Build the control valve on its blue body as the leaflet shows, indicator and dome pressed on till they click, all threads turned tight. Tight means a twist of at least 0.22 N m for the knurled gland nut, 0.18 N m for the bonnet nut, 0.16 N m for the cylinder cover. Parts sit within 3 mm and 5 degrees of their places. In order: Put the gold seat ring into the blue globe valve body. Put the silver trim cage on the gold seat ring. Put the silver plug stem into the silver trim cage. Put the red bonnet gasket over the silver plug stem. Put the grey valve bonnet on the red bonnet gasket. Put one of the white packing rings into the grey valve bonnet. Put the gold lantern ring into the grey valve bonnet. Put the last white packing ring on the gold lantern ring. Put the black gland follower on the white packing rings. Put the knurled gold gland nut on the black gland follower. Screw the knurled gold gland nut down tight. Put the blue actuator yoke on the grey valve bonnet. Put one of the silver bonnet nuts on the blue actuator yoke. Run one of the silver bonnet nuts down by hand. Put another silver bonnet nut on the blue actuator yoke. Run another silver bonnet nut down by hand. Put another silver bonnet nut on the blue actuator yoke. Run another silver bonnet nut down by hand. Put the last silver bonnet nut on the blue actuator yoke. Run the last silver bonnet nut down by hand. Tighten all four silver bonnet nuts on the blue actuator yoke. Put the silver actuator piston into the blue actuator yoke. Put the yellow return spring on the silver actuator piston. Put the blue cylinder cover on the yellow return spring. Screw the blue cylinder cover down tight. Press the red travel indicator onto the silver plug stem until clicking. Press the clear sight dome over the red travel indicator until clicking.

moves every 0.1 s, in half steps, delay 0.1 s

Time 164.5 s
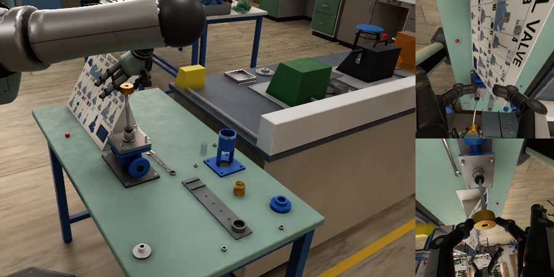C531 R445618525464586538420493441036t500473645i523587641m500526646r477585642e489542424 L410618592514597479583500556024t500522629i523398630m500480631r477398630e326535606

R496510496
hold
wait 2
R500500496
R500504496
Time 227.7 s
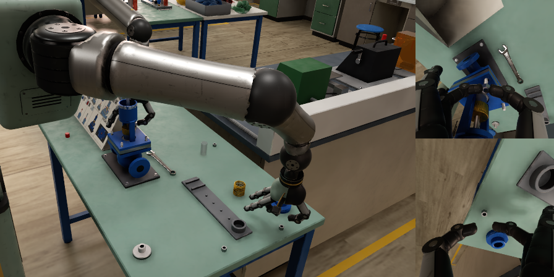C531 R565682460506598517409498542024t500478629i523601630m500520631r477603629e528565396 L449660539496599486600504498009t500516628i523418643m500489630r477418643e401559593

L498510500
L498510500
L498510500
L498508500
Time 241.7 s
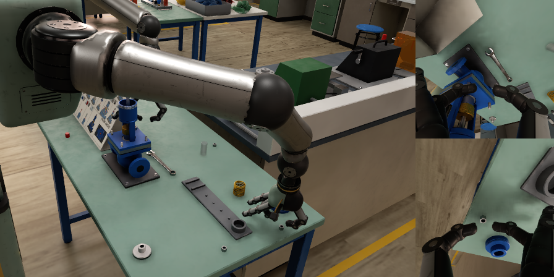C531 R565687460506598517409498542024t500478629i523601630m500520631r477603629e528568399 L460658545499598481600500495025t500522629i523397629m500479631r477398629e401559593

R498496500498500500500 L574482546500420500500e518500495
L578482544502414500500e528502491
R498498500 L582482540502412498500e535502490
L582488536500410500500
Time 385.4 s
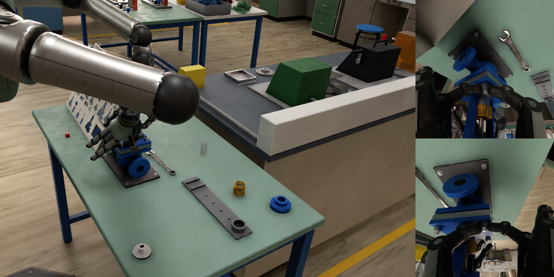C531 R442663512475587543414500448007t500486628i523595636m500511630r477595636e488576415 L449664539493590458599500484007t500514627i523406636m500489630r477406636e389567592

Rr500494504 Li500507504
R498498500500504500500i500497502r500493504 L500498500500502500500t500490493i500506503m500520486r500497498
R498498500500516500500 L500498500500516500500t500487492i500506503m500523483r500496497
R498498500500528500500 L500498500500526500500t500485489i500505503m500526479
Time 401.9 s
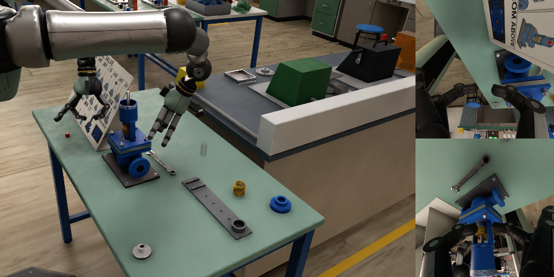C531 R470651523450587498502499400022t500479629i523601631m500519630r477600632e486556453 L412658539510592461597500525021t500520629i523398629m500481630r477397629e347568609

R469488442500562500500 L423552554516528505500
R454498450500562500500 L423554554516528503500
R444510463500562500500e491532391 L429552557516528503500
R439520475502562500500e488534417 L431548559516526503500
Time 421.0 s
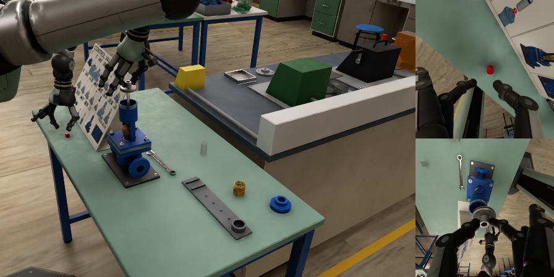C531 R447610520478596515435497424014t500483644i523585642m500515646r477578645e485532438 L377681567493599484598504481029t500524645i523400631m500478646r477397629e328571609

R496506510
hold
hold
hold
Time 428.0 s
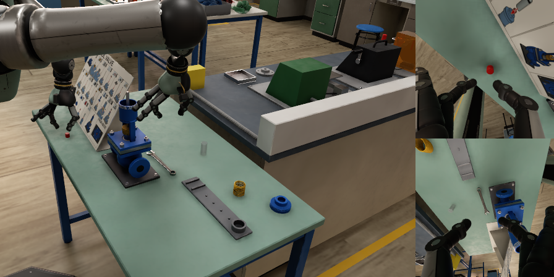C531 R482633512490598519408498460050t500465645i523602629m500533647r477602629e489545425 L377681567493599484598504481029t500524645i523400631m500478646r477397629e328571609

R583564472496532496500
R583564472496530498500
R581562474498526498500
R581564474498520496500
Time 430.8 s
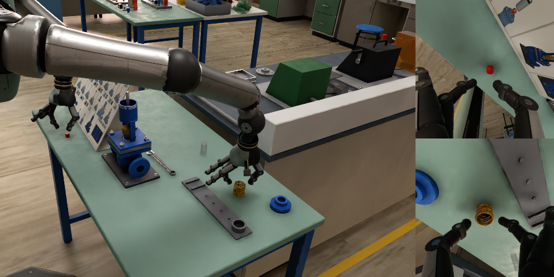C531 R537681499498598517400500492050t500465645i523602629m500533647r477602629e488573442 L377681567493599484598504481029t500524645i523400631m500478646r477397629e327571609

R496506498
hold
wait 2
Rt500503500m500496500
Rt500505500m500495500
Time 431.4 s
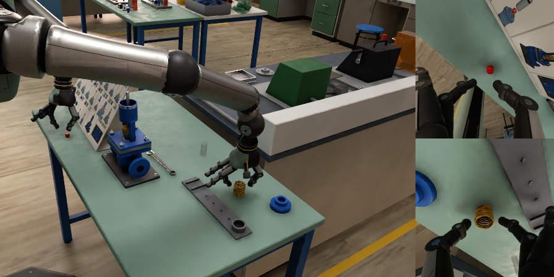C531 R537683499499598517400500493050t500465645i523602629m500533647r477602629e487574442 L377681567493599484598504481029t500524645i523400631m500478646r477397629e327571609

Rm500495500
Rt500505500m500495500
Rt500505500m500495500
Rt500505500m500495500
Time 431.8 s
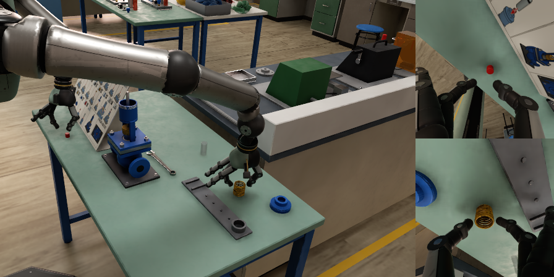C531 R537682499499598517400500493041t500469645i523602629m500528647r477602629e487574442 L377681567493599484598504481029t500524645i523400631m500478646r477397629e327571609

Rt500505500m500495500
Rt500501500m500499500
Rt500503499i500499501m500494498r500499501
R498498498t500507498i500495504m500489496r500494505
Rt500509497i500494505m500486495
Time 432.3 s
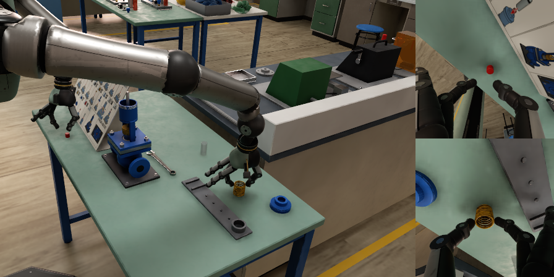C531 R537682499499598517400500493035t500472645i523602629m500525647r477602629e487574442 L377681567493599484598504481029t500524645i523400631m500478646r477397629e327571609

Ri500494505m500487496r500494505
R498496498t500509498i500494505r500494505
R498490498i500494505r500494505
R498482498i500493505r500493505
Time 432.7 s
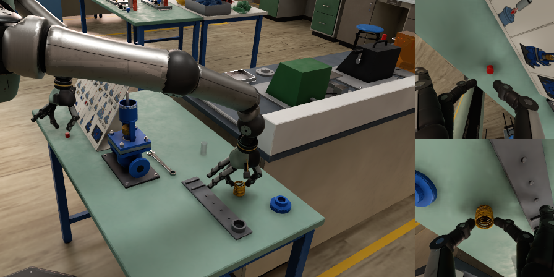C531 R537682499499598517400500493032t500474645i523597634m500524646r477597634e487574443 L377681567493599484598504481029t500524645i523400631m500478646r477397629e327571609

R498476498i500493504r500493504
R498476498i500493504r500495503
R498480496i500493504r500494503
R496486498i500493504r500493504
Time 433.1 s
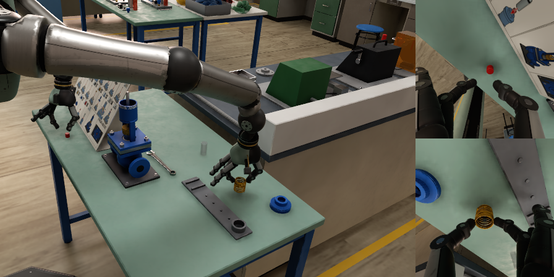C531 R537678499499598517400500492032t500474645i523588640m500524646r477588640e488572441 L377681567493599484598504481029t500524645i523400631m500478646r477397629e327571609

R498494498i500493504
Rr500495503
hold
hold
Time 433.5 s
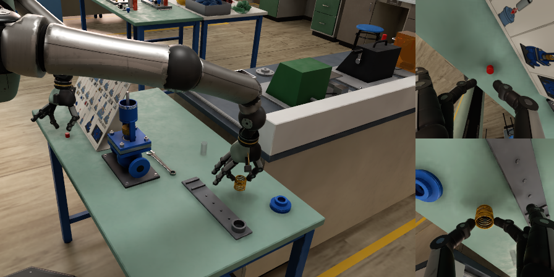C531 R537677499499598517400500493032t500474645i523580644m500524646r477581644e488571440 L377681567493599484598504481029t500524645i523400631m500478646r477397629e327571609

R472478507e505480486
R447456513e510462468
R439444515e508458466
R435444517e503464472
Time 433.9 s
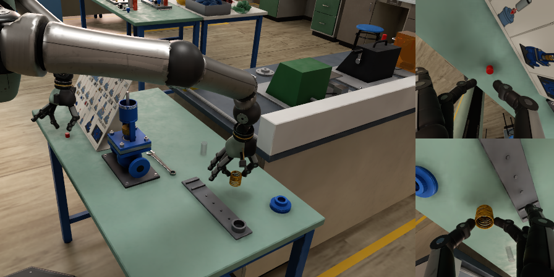C531 R532673501499598517400500493032t500474645i523579645m500524646r477580645e490566436 L378681567493599484598504481029t500524645i523400631m500478646r477397629e327571609

R431438519
R427430523
R423424522
R423422520
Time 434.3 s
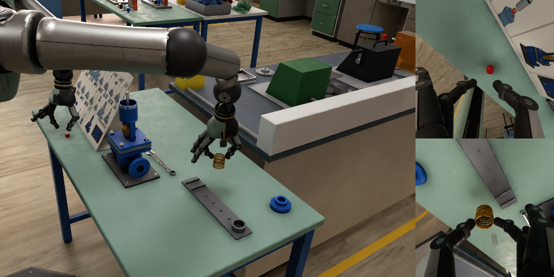C531 R517659505499598517400500493032t500474645i523579645m500524646r477580645e490558429 L377681567493599484598504481029t500524645i523400631m500478646r477397629e328571609

R425420522
R427418523
R427418523
R427420521500500502500
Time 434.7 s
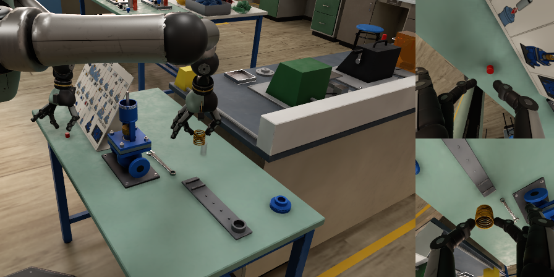C531 R501641510499598517400501493032t500474645i523579645m500524646r477580645e490550426 L377681567493599484598504481029t500524645i523400631m500478646r477397629e328571609

R425420522e491446518
R425420522e485426525
R423422522e481422527
R421426522e481436527
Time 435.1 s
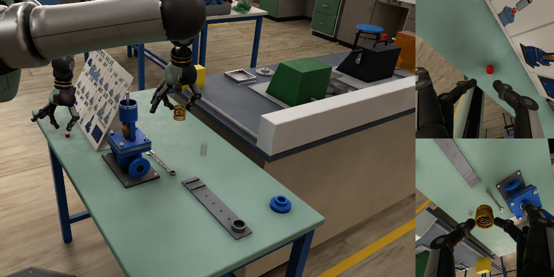C531 R484624515499599517400500493032t500474645i523579645m500524646r477580645e488538429 L377681567493599484598504481029t500524645i523400631m500478646r477397629e328571609

R417432522e480450531
R413438524e476448535
R407452526e472446543
R401470527502500500500e476462549
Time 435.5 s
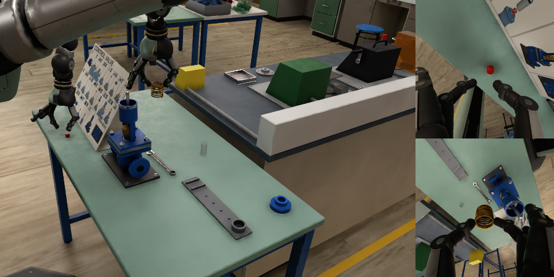C531 R466609520499599517400500493032t500474645i523579645m500524646r477580645e483525436 L377681567493599484598504481029t500524645i523400631m500478646r477397629e328571609

R409502524e485492553
R425528518e491510554
R458546508e500524538
R486552499e507530520
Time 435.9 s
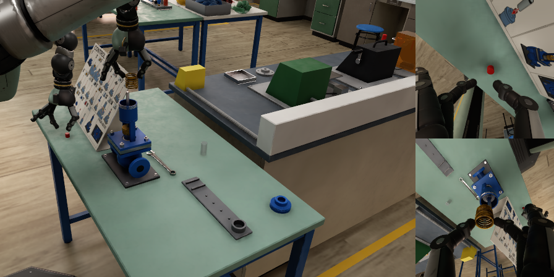C531 R447609525499599517400501493032t500474645i523579645m500524646r477580645e479520447 L377681567493599484598504481029t500524645i523400631m500478646r477397629e328571609

R498542496
R500522496
R498508496
hold
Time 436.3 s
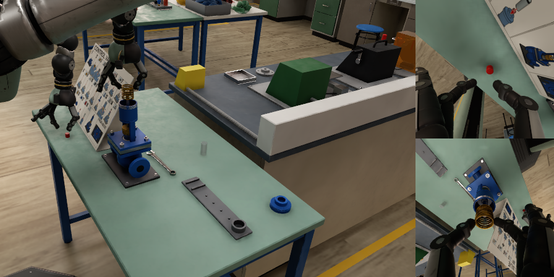C531 R445618525499598517400500493032t500474645i523579645m500524646r477580645e480525450 L378681567493599484598504481029t500524645i523400631m500478646r477397629e328571609

R500498498
hold
hold
hold
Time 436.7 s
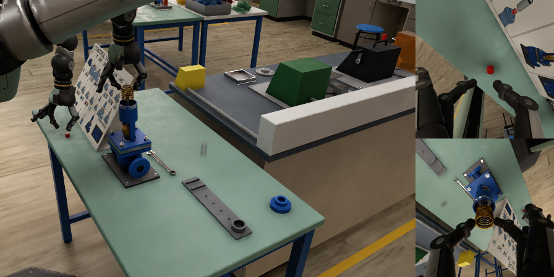C531 R445618525499598517400500493032t500474645i523579645m500524646r477580645e480525450 L377681567493599484598504481029t500524645i523400631m500478646r477397629e328571609

hold
hold
R500498496
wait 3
R500506496t500507498i500499500m500491498
R500516496t500506498i500500499m500493499r500501499
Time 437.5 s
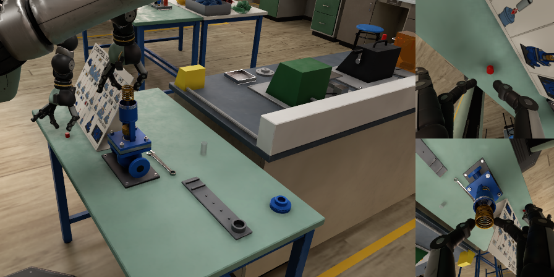C531 R445618525499598517400500493032t500474645i523579645m500524646r477580645e480526450 L377681567493599484598504481029t500524645i523400631m500478646r477397629e328571609

R500524496t500504499i500503498m500495500r500503498
R498526496t500503499i500506497m500495499r500505497
R498524496i500508496m500495499r500507496
R498522496t500502500i500508496m500495499r500508496
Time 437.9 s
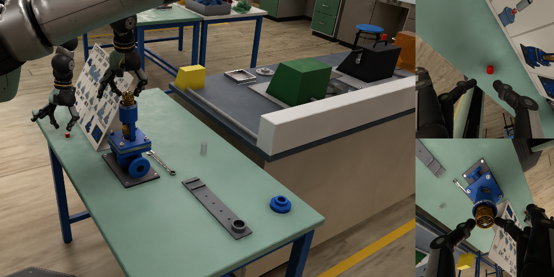C531 R445624525499598517400500493034t500474645i523582643m500525647r477583643e481529451 L377681567493599484598504481029t500524645i523400631m500478646r477397629e328571609

R500518496t500502500i500508495m500496499r500507496
R500512498i500507496r500506496
R498506498t500502499i500506496r500504497
Rr500504497
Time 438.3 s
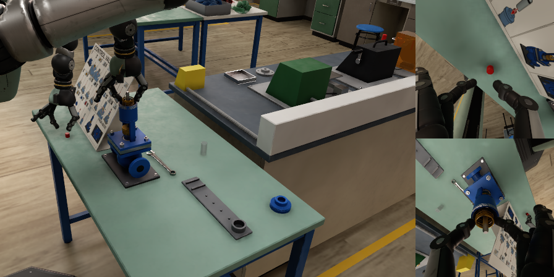C531 R445628525499598517400500493034t500473645i523591638m500525647r477591638e482531452 L377681567493599484598504481029t500524645i523400631m500478646r477397629e328571609

Ri500503498m500497499r500504497
hold
Rt500501500
Ri500499500m500499500r500499501
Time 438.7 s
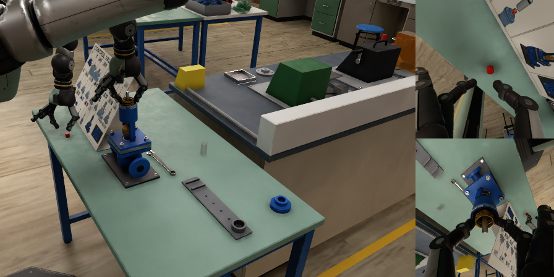C531 R445628525499598517400500493034t500473645i523595635m500525647r477595635e482532452 L377681567493599484598504481029t500524645i523400631m500478646r477397629e328571609

Rt500499500i500498501m500501500
hold
Rt500499500m500501500
Rt500497500i500503498m500503500r500502499
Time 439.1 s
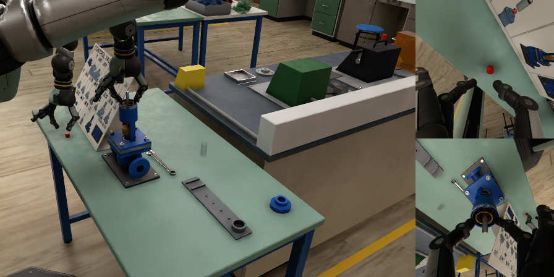C531 R445628525499598517400500493036t500472645i523593636m500526647r477594636e482532452 L377681567493599484598504481029t500524645i523400631m500478646r477397629e328571609

Rt500493500i500506496m500506500r500505496
Ri500507495m500507499r500506495
Ri500506495r500506495
Rr500505496
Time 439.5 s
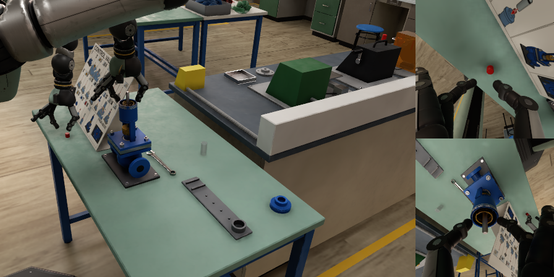C531 R445628525499598517400500493046t500467645i523600632m500531647r477598633e482531452 L377681567493599484598504481029t500524645i523400631m500478646r477397629e328571609

Rm500501500
Rr500501499
Ri500501499
hold
Rr500502498
R500494496t500498500m500501500
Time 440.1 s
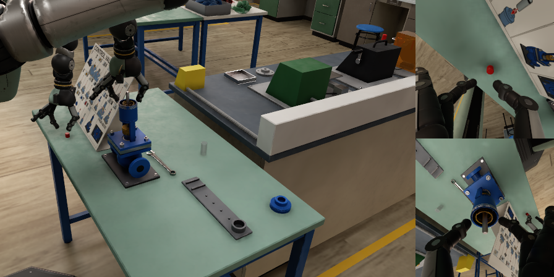C531 R445628525499598517400500493050t500466645i523602629m500533646r477601631e482531452 L377681567493599484598504481029t500524645i523400631m500478646r477397629e328571609

R500468496
R506440496500502500500
R531434489504508500500e498464460
R559450481508516500500
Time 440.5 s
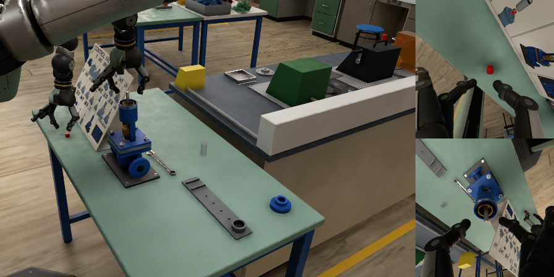C531 R446621525499598517400500493052t500464645i523602629m500534646r477601631e481528450 L377681567493599484598504481029t500524645i523400631m500478646r477397629e328571609

R581476474510522500500
R598502471510526500500
R598524471510526498500
R594536470510526496500
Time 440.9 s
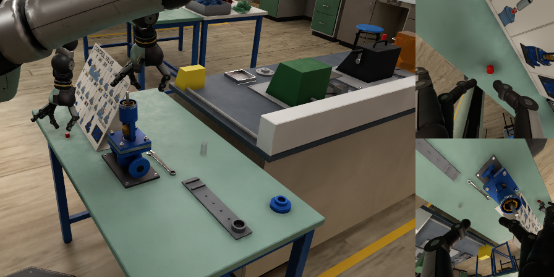C531 R466616520502597525401499511052t500464645i523602629m500534646r477601631e484527435 L377681567493599484598504481029t500524645i523400631m500478646r477397629e328571609

R588544470512524497500e513538443
R586550470512524497500
R584554468510526496500
R584554468510526494500
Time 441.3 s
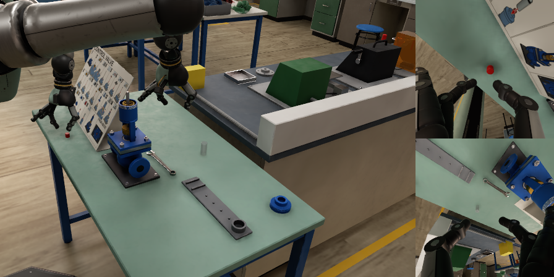C531 R485626515509594532405500530052t500464645i523602629m500534646r477601631e488536422 L377681567493599484598504481029t500524645i523400631m500478646r477397629e328571609

R584556468510526494500
R584558468510526494500
R582556468510524492500e501538472
R580556468510524492500e499532474
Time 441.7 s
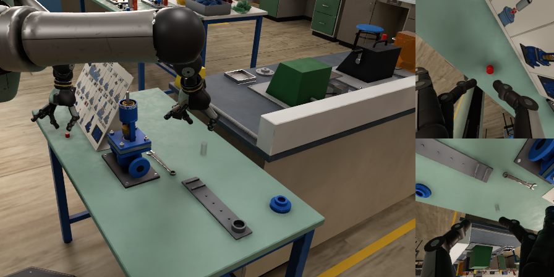C531 R505639509519591536412500548052t500464645i523602629m500534646r477601631e489546413 L377681567493599484598504481029t500524645i523400631m500478646r477397629e328571609

R580554468510522492500
R580554468508518494500
R582554468506516494500
R584554466504512496500
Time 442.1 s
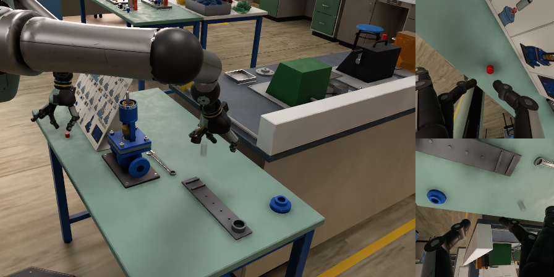C531 R523652502529588538421500561052t500464645i523602629m500534646r477601631e489554408 L377681567493599484598504481029t500524645i523400631m500478646r477397629e328571609

R582552466502508496500
R584550466502504498500e503526518
R584550466
R584548466
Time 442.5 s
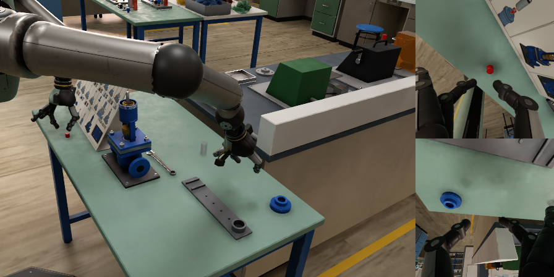C531 R543664495532587537424500565052t500464645i523602629m500534646r477601631e489561409 L377681567493599484598504481029t500524645i523400631m500478646r477397629e328571609

R584546464
R580542466
R568536469
R553526477
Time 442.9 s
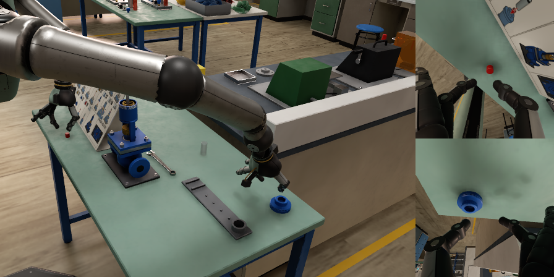C531 R561674488532587538424499565052t500464645i523602629m500534646r477601631e489569416 L378681567493599484598504481029t500524645i523400631m500478646r477397629e328571609

R537516484
R519508489
R506502494
hold
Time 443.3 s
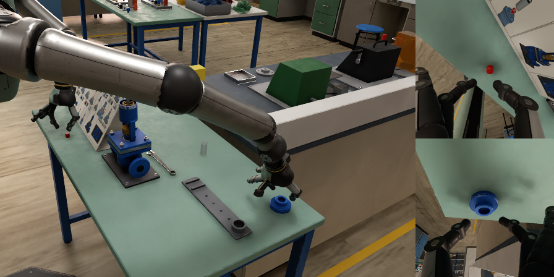C531 R568678485532587538424500565052t500464645i523602629m500534646r477601631e489574422 L378681567493599484598504481029t500524645i523400631m500478646r477397629e328571609

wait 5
R498498500
hold
hold
R498498500
hold
R498500500
R498516500500502498500
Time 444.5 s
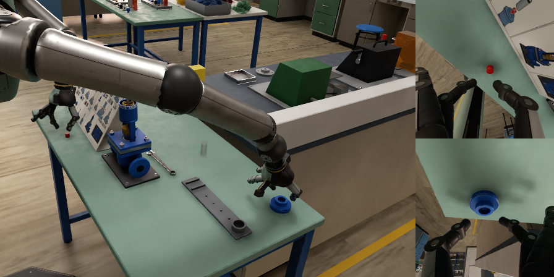C531 R568678485532587538424500565052t500464645i523602629m500534646r477601631e489575423 L377681567493599484598504481029t500524645i523400631m500478646r477397629e328571609

R498530502
R498530502
R500520498
R498510498
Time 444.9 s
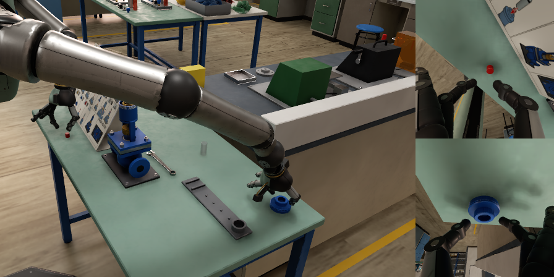C531 R568684486533587537425500566052t500464645i523602629m500534646r477601631e488579426 L377681567493599484598504481029t500524645i523400631m500478646r477397629e328571609

R498504498
R498500498
hold
hold
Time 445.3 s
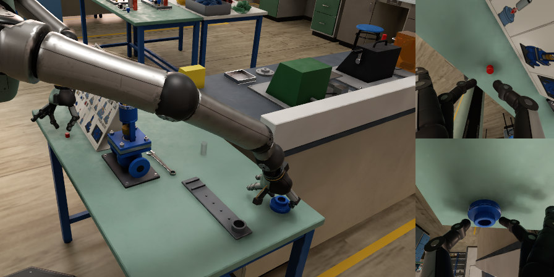C531 R568686486533587538425500566052t500464645i523602629m500534646r477601631e488581427 L377681567493599484598504481029t500524645i523400631m500478646r477397629e328571609

Rt500501500m500499500r500502498
R498498498t500505500m500495500
hold
Rm500495500r500502498
Rt500505500m500499500
Rt500505500m500501500
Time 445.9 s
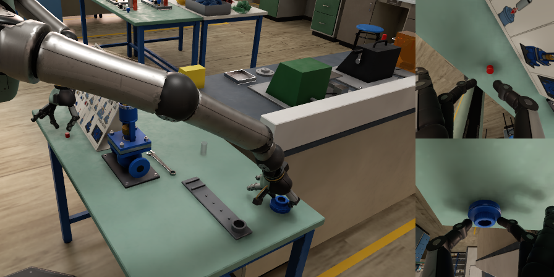C531 R569686486533587537425500566046t500467645i523602629m500531646r477601631e487581427 L377681567493599484598504481029t500524645i523400631m500478646r477397629e327571609

Rm500501500
Rt500505500
Rt500505500
Rt500504499i500499501m500493499r500502498
Rt500507498i500495504m500485497r500499501
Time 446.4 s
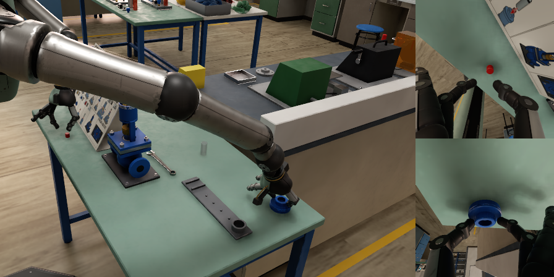C531 R569686486533587537425500566040t500473645i523602629m500531646r477600631e487581427 L377681567493599484598504481029t500524645i523400631m500478646r477397629e328571609

Rt500509497i500494505m500483496r500495504
Ri500494505r500493505
R498492498t500512497i500494505m500483496r500493506
R498488498i500494505r500493505
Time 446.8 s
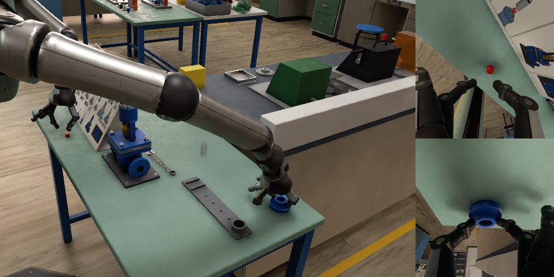C531 R569686486533587537425500566034t500475644i523597633m500527646r477596635e487581427 L377681567493599484598504481029t500524645i523400631m500478646r477397629e328571609

R498478500i500493505m500483495r500493504
R496472500i500493504m500482494r500493504
R496474500t500512496i500493504m500481494r500495503
R498482498i500493504r500493503
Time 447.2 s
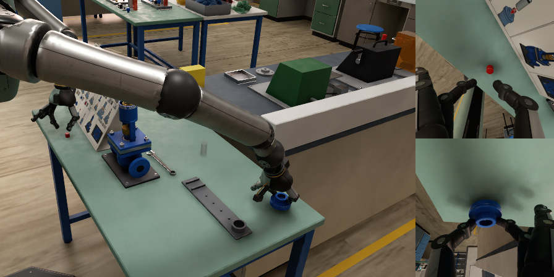C531 R569683486533587537425500566033t500476645i523591638m500527646r477588640e488578425 L378681567493599484598504481029t500524645i523400631m500478646r477397629e327571609

Ri500493504r500494503
Ri500493504
Rr500496502
hold
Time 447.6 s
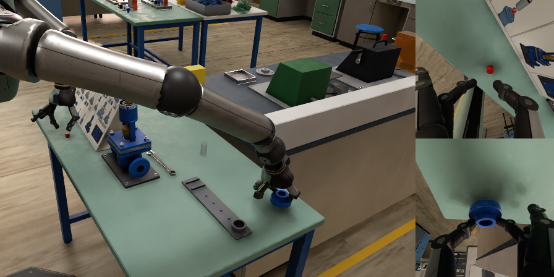C531 R569680486533587537425500566033t500476645i523582643m500527646r477581644e489576424 L377681567493599484598504481029t500524645i523400631m500478646r477397629e327571609

R494494500500498500500
R474480509500492500500e503476488
R451464518500486500500
R441454521500482500500
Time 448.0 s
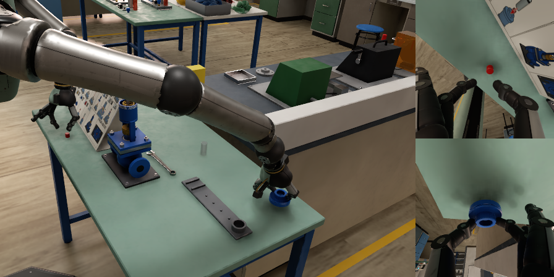C531 R566679487532587538423500564033t500476645i523579645m500527646r477578645e489574422 L378681567493599484598504481029t500524645i523400631m500478646r477397629e327571609

R437452523500478500500
R431448527500474500500
R425446528500470502500
R423442528500468502500
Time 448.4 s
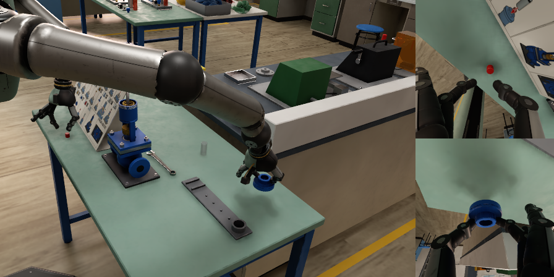C531 R555670491527587542415501553033t500476645i523579645m500527646r477578645e489564413 L377681567493599484598504481029t500524645i523400631m500478646r477397629e328571609

R418440530500468502500e499456480
R418440532500468502500e499458484
R418440532500468502500e497464488
R418440530500466502500e496466492
